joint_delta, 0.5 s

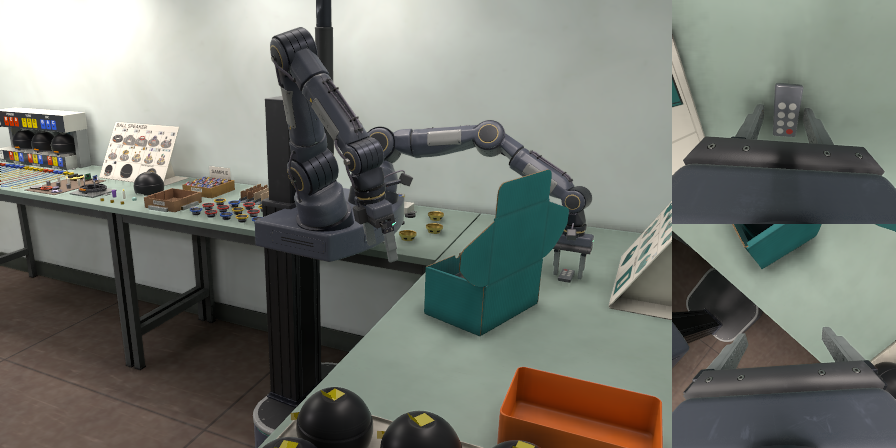R joints 21 7 -8 118 -7 43 -78, 352 -351 1001, 13 16 -98, 79 -61 0, 108. L joints 10 79 8 40 -32 62 -81, 663 243 796, 0 -1 -100, -100 -5 0, 56. Torso joints 574. Base. Camera 958 -1512 1475, -51 81 -30, 85 53 -1

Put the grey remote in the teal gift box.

L499503500493501505498494 B500500500
